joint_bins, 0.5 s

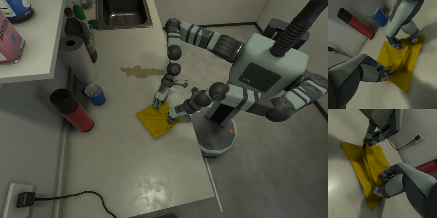R joints 135 92 50 132 58 25 -58, 435 -350 18, 14 1 -99, 99 1 14, 28, tips 13 19 104, 18 59 105, 3 60 105, -11 60 102. L joints 100 -20 91 60 60 11 -59, 479 -250 53, 2 -1 -100, -67 75 -2, 0, tips 12 -32 106, 18 -43 106, 3 -43 107, -10 -38 103. Torso joints 693. Camera 822 -136 755, -44 -22 -87, -55 83 7

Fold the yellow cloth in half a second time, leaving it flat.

127 125 126 124 124 127 126 87 128 128 128 128 128 128 128 128 128 128 128 128 129 127 128 127 129 127 128 0 128 128 128 128 128 128 128 128 128 128 128 128 128
